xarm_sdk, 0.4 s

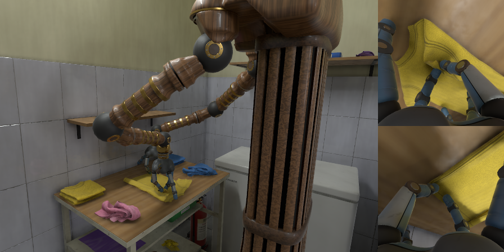R 734 -139 22, 5 10 -99, 5 99 11, 20, tips 0 -19 179, 146 0 158, 0 20 179, -146 0 157. L 490 24 31, 0 0 -100, 29 96 0, 2, tips 0 10 179, 122 0 174, 0 -11 179, -122 0 174. Base. Camera -284 890 592, 57 -81 -17, -82 -58 3
right.set_servo_cartesian([733.9, -139.2, 22.2, 174.0, 2.8, 176.9])
right.set_gripper_position(85)
right.move_thumb(0.0, -19.5, 179.0)
right.move_index(146.0, -0.1, 157.5)
right.move_middle(-0.1, 19.7, 178.6)
right.move_ring(-146.1, -0.1, 157.1)
left.set_servo_cartesian([489.6, 24.0, 31.3, -180.0, 0.0, 163.1])
left.set_gripper_position(8)
left.move_thumb(0.0, 10.0, 179.3)
left.move_index(121.8, -0.1, 174.3)
left.move_middle(-0.1, -11.4, 179.1)
left.move_ring(-121.9, -0.1, 174.2)
base.move(0.0, 0.0, 0.0)

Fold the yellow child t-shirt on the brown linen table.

right.set_servo_cartesian([733.9, -139.0, 21.9, 174.0, 2.8, 176.9])
right.set_gripper_position(88)
right.move_thumb(0.0, -19.9, 179.0)
right.move_index(145.9, -0.1, 157.6)
right.move_middle(-0.1, 19.3, 178.7)
right.move_ring(-146.2, 0.0, 157.0)
left.set_servo_cartesian([489.6, 24.1, 31.3, -180.0, 0.0, 163.1])
left.set_gripper_position(129)
left.move_thumb(0.0, 24.7, 178.5)
left.move_index(146.2, 0.0, 157.6)
left.move_middle(-0.1, -24.5, 179.1)
left.move_ring(-145.5, -0.1, 157.7)
base.move(0.2, 0.0, 0.0)
